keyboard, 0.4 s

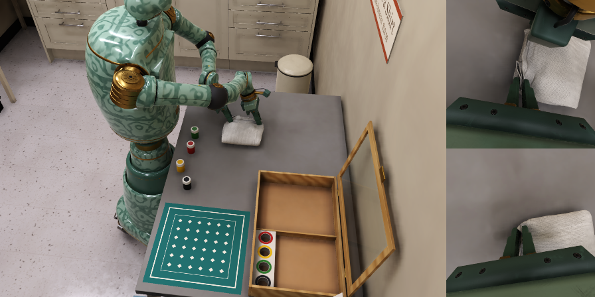R 146 1241 1360, 36 91 -21, -15 -17 -97, 9. L 18 1242 1379, 43 88 -18, -7 -17 -98, 8. Base. Camera 1261, -1 72 69, 100 1 0

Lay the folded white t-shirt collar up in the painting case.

R> r21 s3 x1 L> a1 r22 s4 x1
